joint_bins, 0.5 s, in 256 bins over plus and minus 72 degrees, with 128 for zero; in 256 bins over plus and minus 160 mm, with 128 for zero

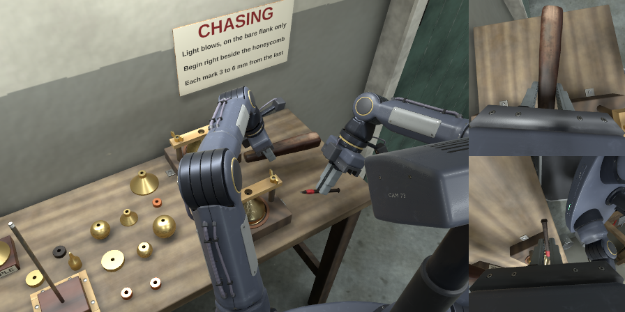R joints -3 23 22 93 7 78 -70, 381 -32 102, -30 47 -83, -95 -15 26, 9. L joints -18 29 -7 80 8 62 106, 539 73 88, 14 -42 -89, -98 -16 -8, 34. Torso joints 279. Base. Camera -223 281 869, 69 -10 -72, -14 -99 1

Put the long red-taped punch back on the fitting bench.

129 152 130 102 93 135 73 0 127 136 124 137 129 115 139 0 128 128 128 128
